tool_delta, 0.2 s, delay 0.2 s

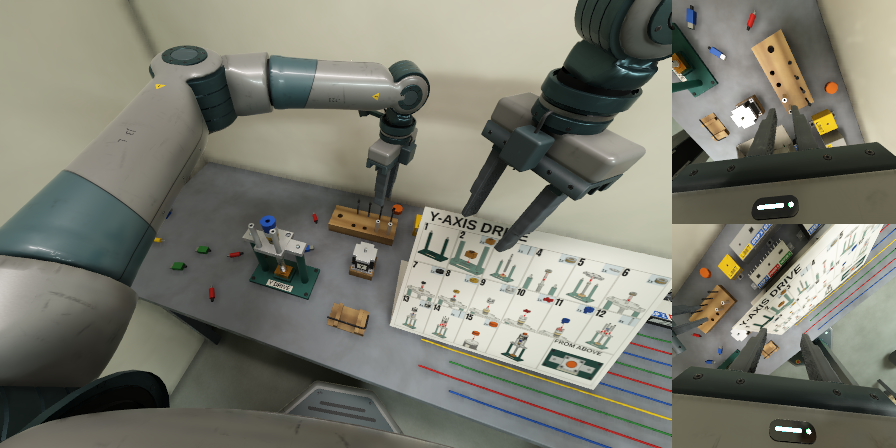R 229 291 240, 0 100 0, 36 0 -93, 61. L 119 443 460, -1 100 -1, 61 1 79, 27. Base. Head 9 50. Camera 1398, 0 77 64, 100 0 0

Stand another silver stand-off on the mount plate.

R500500500 L500502563499500495500 B500500500 E500499
